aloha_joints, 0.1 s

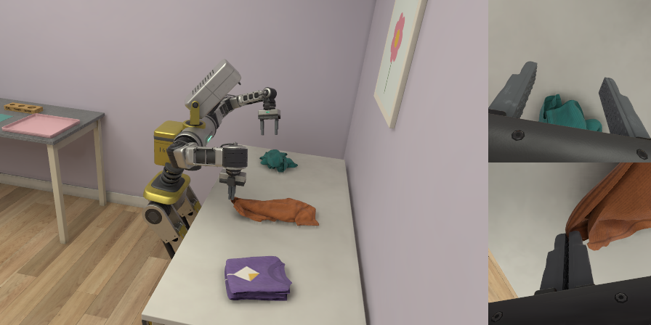R joints 111 31 -114 140 -88 69 15, 251 -95 862, 0 0 -100, 100 -1 0, 2. L joints 110 89 -84 111 -62 95 -76, 351 343 1031, 15 -40 -90, -95 21 -25, 66. Torso joints 335. Base. Camera 514 -1608 1735, -13 90 -41, 98 18 8
[1.912, 1.547, -1.459, 1.945, -1.079, 1.660, -1.323, 0.60, 1.933, 0.539, -1.982, 2.440, -1.531, 1.198, 0.269, 0.02, 0.335, 0.000, 0.000, 0.000]

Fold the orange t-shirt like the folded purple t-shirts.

[1.912, 1.547, -1.459, 1.945, -1.079, 1.660, -1.323, 0.60, 1.947, 0.543, -1.964, 2.431, -1.499, 1.208, 0.250, 0.00, 0.335, 0.000, 0.000, 0.000]
